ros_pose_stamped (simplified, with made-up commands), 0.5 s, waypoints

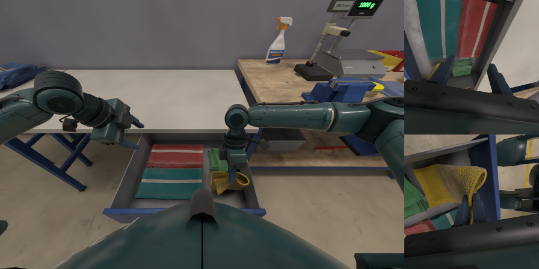R 323 -98 834, -39 -1 -92, -92 0 39, 7. L 409 209 945, 35 -24 -90, 93 -1 36, 64. Base. Head 0 46. Camera 110 0 1257, 70 0 -72, 0 -100 0
right_pose: {position: {x: 0.3226, y: -0.0983, z: 0.8345}, orientation: {x: 0.695, y: -0.691, z: -0.136, w: 0.145}}
right_gripper: {position: 0.0068}
left_pose: {position: {x: 0.4089, y: 0.2085, z: 0.9448}, orientation: {x: 0.711, y: 0.669, z: 0.046, w: 0.214}}
left_gripper: {position: 0.0635}
base: {forward: 0.0000, left: 0.0000, turn_left: 0.000}
head: {pan: 0.001, tilt: 0.798}

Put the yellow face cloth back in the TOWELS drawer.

right_pose: {position: {x: 0.2856, y: -0.0995, z: 0.8146}, orientation: {x: 0.698, y: -0.691, z: -0.121, w: 0.141}}
right_gripper: {position: 0.0062}
left_pose: {position: {x: 0.4091, y: 0.2087, z: 0.9449}, orientation: {x: 0.711, y: 0.669, z: 0.046, w: 0.214}}
base: {forward: 0.0000, left: -0.0002, turn_left: 0.000}
head: {pan: -0.001, tilt: 0.798}
